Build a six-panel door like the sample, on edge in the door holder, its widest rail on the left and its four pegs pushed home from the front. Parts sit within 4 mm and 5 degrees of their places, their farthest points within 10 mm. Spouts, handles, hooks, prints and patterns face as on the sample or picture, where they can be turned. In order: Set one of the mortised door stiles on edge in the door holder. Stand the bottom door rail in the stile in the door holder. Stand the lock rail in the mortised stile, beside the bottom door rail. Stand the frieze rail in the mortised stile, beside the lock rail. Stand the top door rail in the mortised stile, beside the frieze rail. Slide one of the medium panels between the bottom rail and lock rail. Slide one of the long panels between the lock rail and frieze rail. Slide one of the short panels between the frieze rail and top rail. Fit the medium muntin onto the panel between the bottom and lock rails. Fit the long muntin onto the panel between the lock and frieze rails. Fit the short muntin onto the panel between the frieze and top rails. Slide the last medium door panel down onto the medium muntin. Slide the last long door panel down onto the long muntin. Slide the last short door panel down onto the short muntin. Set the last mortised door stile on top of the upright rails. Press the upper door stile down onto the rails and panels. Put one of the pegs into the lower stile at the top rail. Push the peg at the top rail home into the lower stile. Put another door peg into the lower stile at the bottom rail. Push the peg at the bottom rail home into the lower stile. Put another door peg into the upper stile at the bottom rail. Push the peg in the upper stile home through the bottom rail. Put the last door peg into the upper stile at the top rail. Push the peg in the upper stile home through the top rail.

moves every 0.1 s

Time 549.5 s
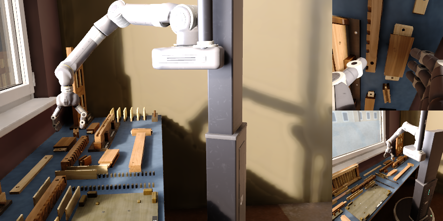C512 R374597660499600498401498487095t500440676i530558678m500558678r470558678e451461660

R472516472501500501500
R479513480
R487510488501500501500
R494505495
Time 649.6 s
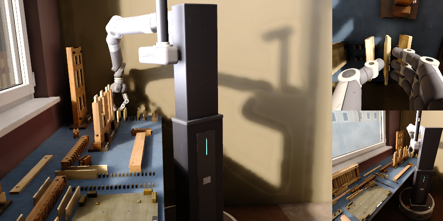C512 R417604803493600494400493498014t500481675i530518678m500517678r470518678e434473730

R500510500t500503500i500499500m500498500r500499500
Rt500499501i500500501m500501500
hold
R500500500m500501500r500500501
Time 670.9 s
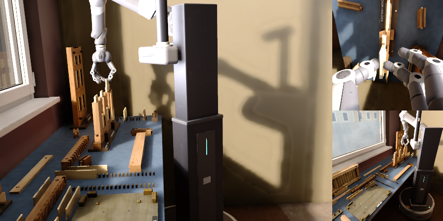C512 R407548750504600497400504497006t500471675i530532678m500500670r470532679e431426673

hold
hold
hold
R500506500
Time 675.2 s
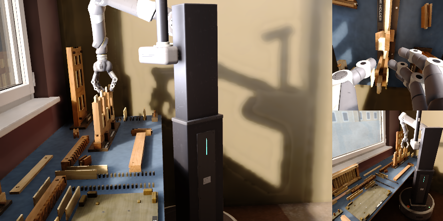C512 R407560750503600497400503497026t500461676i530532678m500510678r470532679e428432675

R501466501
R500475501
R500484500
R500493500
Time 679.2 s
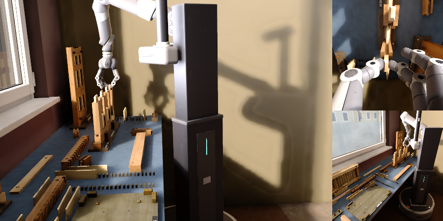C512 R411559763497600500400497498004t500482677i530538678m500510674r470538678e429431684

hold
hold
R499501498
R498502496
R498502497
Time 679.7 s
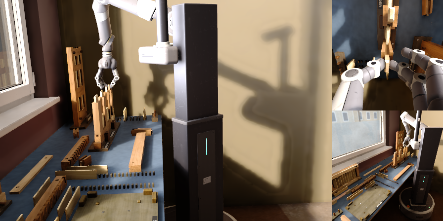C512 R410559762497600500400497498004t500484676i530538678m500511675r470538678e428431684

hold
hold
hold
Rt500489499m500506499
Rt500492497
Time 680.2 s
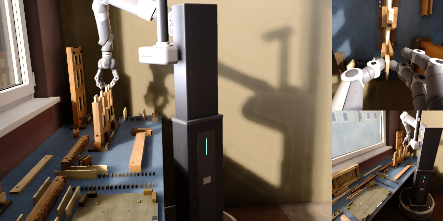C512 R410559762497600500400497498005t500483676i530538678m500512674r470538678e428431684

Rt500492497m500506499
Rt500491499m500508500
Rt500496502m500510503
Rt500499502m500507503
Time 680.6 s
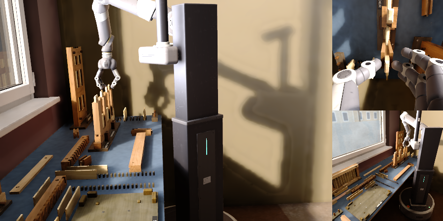C512 R410559762497600500400497498024t500473674i530538678m500521674r470538678e428432684

Rm500503503
Rt500502501m500501502
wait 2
Rt500501500
hold
R500499499
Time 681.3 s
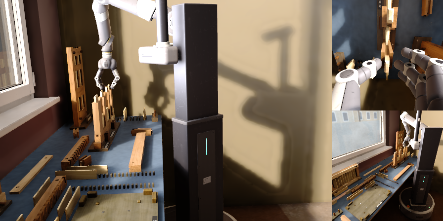C512 R410559762497600500400497498027t500475676i530538678m500525678r470538678e428432684

R500494499
R500488500
R500481500
R500478500
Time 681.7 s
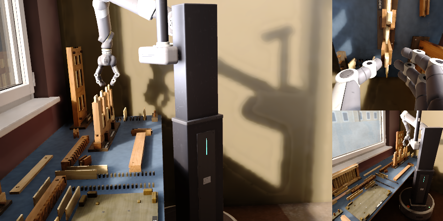C512 R410553762496600501400496498027t500475676i530538678m500525678r470538678e430428682

R501481500
R500487500
R500493501
hold
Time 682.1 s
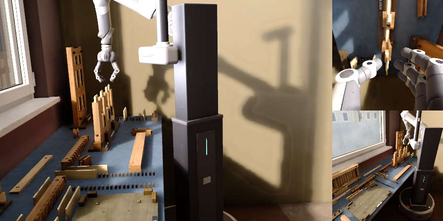C512 R410548762497600500400497498027t500475676i530538678m500525678r470538678e432425681

hold
hold
R494495498501499501500t500488500i500496500m500510501r500497500
R486489495502498502500e501496488
R476484488503496503500i500497500m500508500e502495482
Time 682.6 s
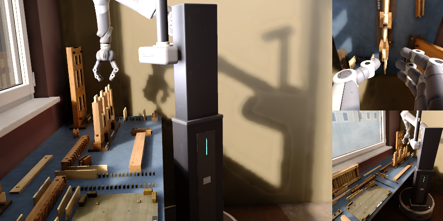C512 R407546761495600502400495496040t500468676i530536678m500531678r470536678e432424679

R467485481503494503500
R463496474502494502500
R464510469501494501500
R466521467500494501500
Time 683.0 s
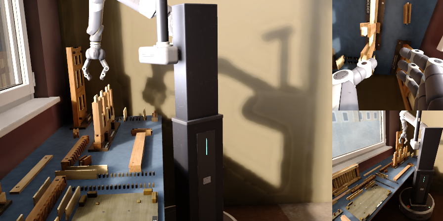C512 R392544749491600504401492487048t500463676i530535678m500534678r470535678e432424669

R470528467500495500500
R474533470500497499500
R477537471499497499500
R479540473499498499500
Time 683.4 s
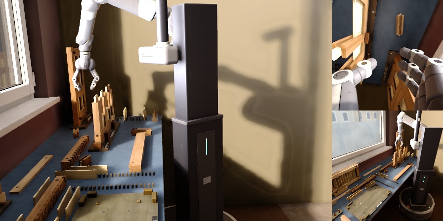C512 R380558735493600503402494481048t500463676i530535678m500534678r470535678e428434664

R480542475499498499500
R482543476499498500500
R483544478499498500500
R485546480499498499500
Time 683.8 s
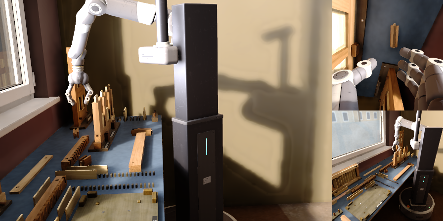C512 R372578724495600502403495478048t500463676i530535678m500534678r470535678e423448661

R487546481499498499500
R489544484499498500500
R492539486499498500500
R495529491499499500500
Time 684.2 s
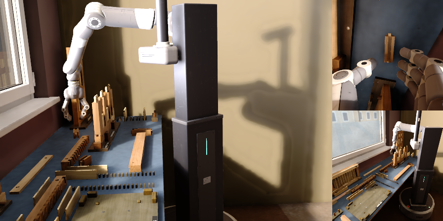C512 R367598716497600500403497475048t500463676i530535678m500534678r470535678e420463662

R496519494
R498509497
hold
hold
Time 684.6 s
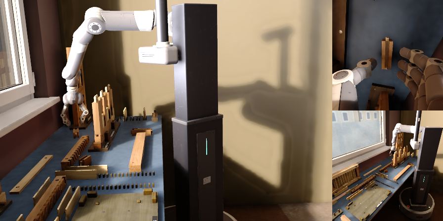C512 R366603714497600500403497475048t500463676i530535678m500534678r470535678e419468662

hold
R500507501499499500500t500505500i500496500m500496500r500495500
R500515501i500495500m500495500r500494500
R501519501t500501500i500499500m500499500r500499500
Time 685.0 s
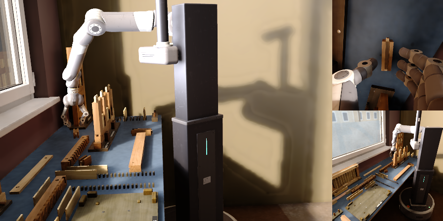C512 R366606715497600499403497474043t500466676i530532678m500532678r470532678e419470664

R501519500t500507498i500497499m500497499r500497499
R500518500t500501500i500499500m500500501r500499500
R500516501t500506498i500497499m500497499r500496499
R500514501t500509498i500495499m500495499r500494499
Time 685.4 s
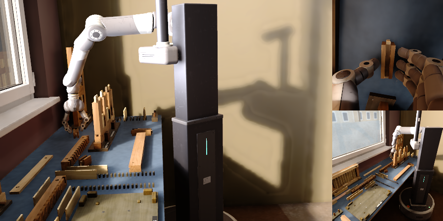C512 R366615715497600499403497474038t500469675i530530678m500530678r470530678e419477665

R500511500t500499500i500499500m500499500r500499500
Rr500502501
R500501500i500502501r500503501
Rt500497501
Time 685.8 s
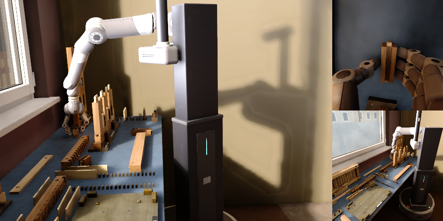C512 R366618715497600499403497474036t500469675i530529678m500529678r470529678e419479666

Rm500501500
Rt500503501i500496500m500496500r500495500
Rt500511500i500488500m500488500r500487500
Rt500512500
Rt500512500i500489500m500489500r500493500
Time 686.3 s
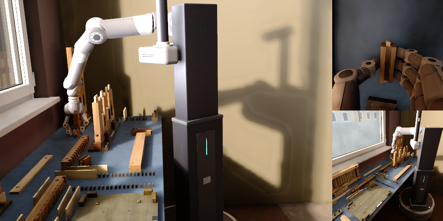C512 R366617715497600499403497474026t500473677i530523679m500522679r470522679e419479666

Rt500507497i500499498m500499498r500498498
Rt500515493i500495496m500495496r500494496
Rt500521490i500492495m500491495r500490495
Ri500490496
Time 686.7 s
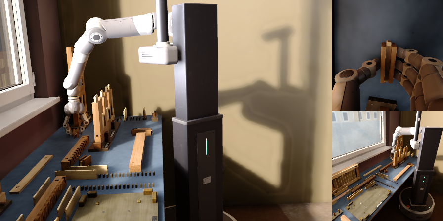C512 R366618715497600499403497474025t500475676i530523677m500523678r470523678e419479666

Rt500520492i500488497m500488497r500487496
hold
hold
R500491500
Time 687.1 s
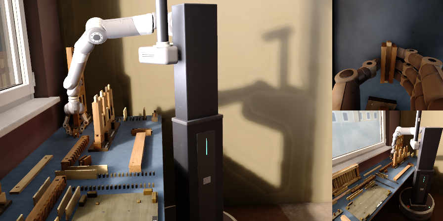C512 R366618715497600499403497474024t500475675i530523678m500523678r470522678e419479666

R501481500
R501470498500499500500
R502461496500497500500e502471486
R504457490500491500500
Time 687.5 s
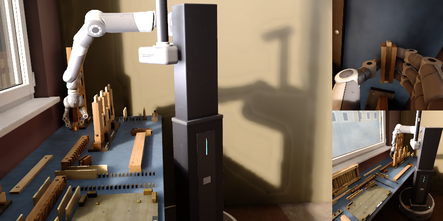C512 R367605714496600499404496472024t500475675i530523678m500523678r470522678e419469662

R508458483501486499500
R509460480501484499500
R509463478500482499500
R509466479500482499500
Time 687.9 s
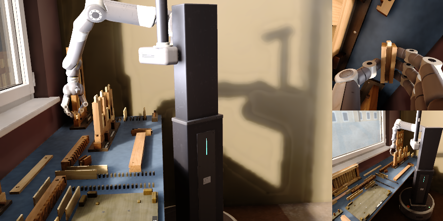C512 R371587705497600499414496450024t500475675i530523678m500523678r470522678e424452653

R509467480501482499500
R510468480501482499500
R510471481500482499500
R509474483500482499500
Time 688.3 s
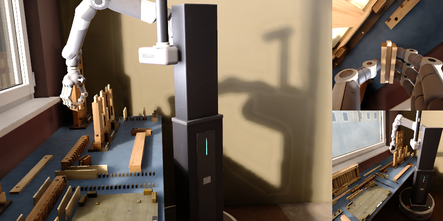C512 R375573697497600499431497428024t500475675i530523678m500523678r470522678e430439645

R510476485500483499500
R510479486500483499500
R510481487501482499500
R509483488501482499500
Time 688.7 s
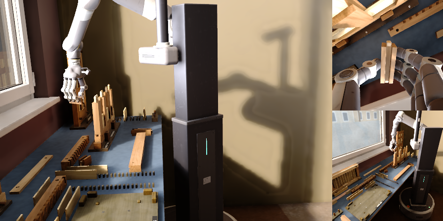C512 R380563690498600499453498412024t500475675i530523678m500523678r470522678e437430641

R509484488500483499500
R509485489500483499500
R510486490500482499500
R510486490500482499500
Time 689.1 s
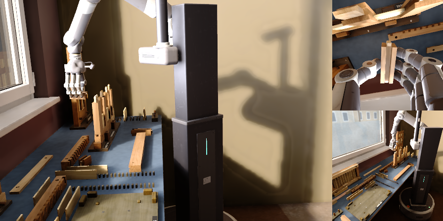C512 R384557686499600499480499402024t500475675i530523678m500523678r470522678e442423639

R509486490500483500500
R510488491500483500500
R510489491500482499500
R509489492500482499500
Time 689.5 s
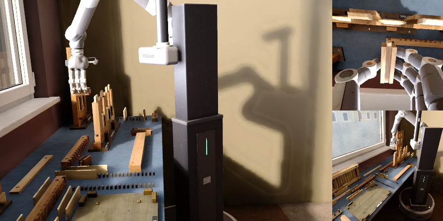C512 R389551681500600499507499400024t500475675i530523678m500523678r470522678e448416638

R509490492500483499500e510490495
R510491493500483499500
R510492493500482500500
R509493493500482500500
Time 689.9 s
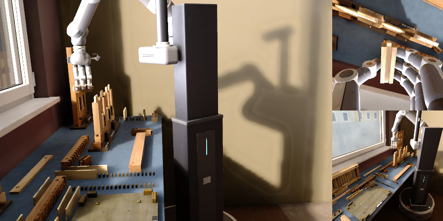C512 R393547678500600499534499406024t500475675i530523678m500523678r470522678e453411637

R510494495500483499500
R509494495500483499500
R510495495500483499500
R510495495500482499500
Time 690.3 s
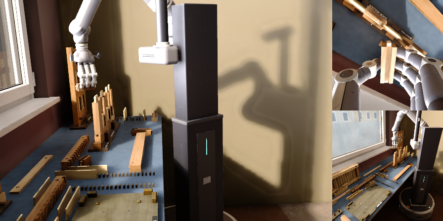C512 R397545676502600500558499419024t500475675i530523678m500523678r470522678e457407638

R510496495500482500500
R510496496500483500500
R509496498500483499500
R510497499499482499500
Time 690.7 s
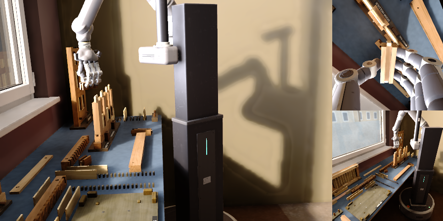C512 R402543674502600500579499438024t500475675i530523678m500523678r470522678e460403639

R510498500499483499500
R510497502500483499500
R510498503500482500500
R510499504500482500500
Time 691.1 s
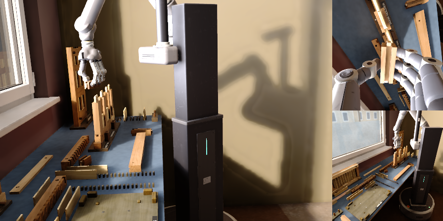C512 R406542675503600501593498462024t500475675i530523678m500523678r470522678e463400642

R509499505499483499500
R509500505499483499500
R509500506500483500500
R510503505500484500500
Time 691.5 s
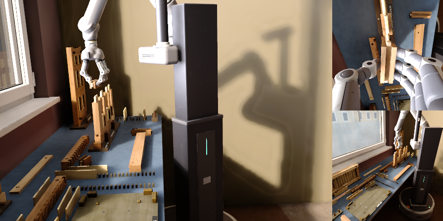C512 R410542677503600501599497489024t500475675i530523678m500523678r470522678e464397646

R509507504500486500500
R504511503500492500500t500519493i500487496m500487496
R501514501500497499500
R501509501
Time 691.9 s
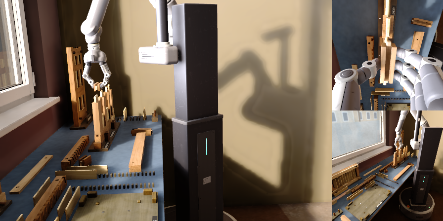C512 R412547679504600501600496503024t500475675i530523678m500523678r470522678e461399648

hold
hold
hold
hold
